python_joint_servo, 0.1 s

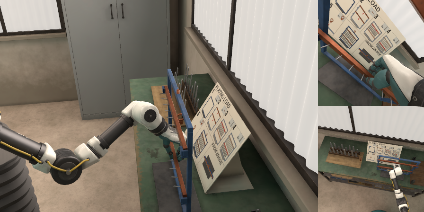R joints 37 17 80 -1 -83 19, 592 -410 940, -4 -5 -100, 90 -44 -2, 6, tips 14 34 124, 21 55 125, 4 54 125, -13 52 122, -28 52 109. Torso joints 367. Base. Camera -43 -1105 1681, 55 68 -49, 76 -64 -3
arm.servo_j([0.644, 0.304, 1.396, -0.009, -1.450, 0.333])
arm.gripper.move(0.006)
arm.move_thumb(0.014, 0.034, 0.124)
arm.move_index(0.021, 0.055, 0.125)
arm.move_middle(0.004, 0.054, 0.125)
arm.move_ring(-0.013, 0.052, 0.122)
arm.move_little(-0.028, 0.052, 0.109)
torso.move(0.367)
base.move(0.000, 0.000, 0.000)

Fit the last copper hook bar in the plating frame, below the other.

arm.servo_j([0.641, 0.303, 1.391, -0.011, -1.442, 0.334])
arm.gripper.move(0.000)
arm.move_thumb(0.015, 0.070, 0.106)
arm.move_index(0.019, 0.032, 0.113)
arm.move_middle(0.005, 0.047, 0.121)
arm.move_ring(-0.012, 0.044, 0.118)
arm.move_little(-0.027, 0.052, 0.109)
